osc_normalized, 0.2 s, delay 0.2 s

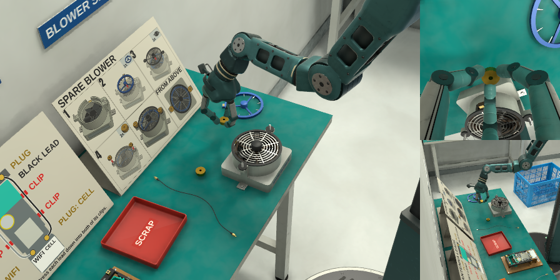R 511 118 78, 0 0 -100, -52 -85 0, 20, tips 0 -17 152, 16 10 152, -16 9 152. Camera -400 712 1076, 61 -36 -70, -57 -82 -7

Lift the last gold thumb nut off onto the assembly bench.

[-0.002, 0.006, -0.116, 0.004, 0.010, -0.020, 0.93, 0.000, 0.000, 0.000, 0.000, 0.000, 0.000, 0.000, 0.000, 0.000]
